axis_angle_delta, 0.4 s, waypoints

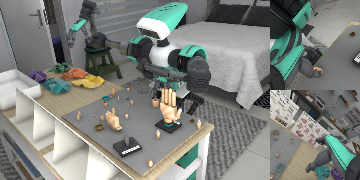R 461 -301 1193, 0 -1 -100, 100 0 0, 96, tips 15 -12 123, 21 106 124, 4 106 125, -13 107 122, -28 104 102. L 224 105 901, 0 0 -100, 95 -30 0, 66, tips 15 -6 124, 24 -87 126, 6 -87 125, -10 -40 66, -22 -39 59. Base. Camera 1127 875 1512, -60 -67 -44, -72 69 -6

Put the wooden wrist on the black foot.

right position: 0.0 -0.1 0.0
left position: -0.2 -4.3 -2.0; rotation: -0.02 -0.02 1.00 12.1; gripper: 6.6; thumb: 0.0 0.0 0.0; index: 0.0 0.0 0.0; middle: 0.0 0.0 0.0; ring: 0.0 0.0 0.0; little: 0.0 0.0 0.0
base: 0.0 0.0 0.0
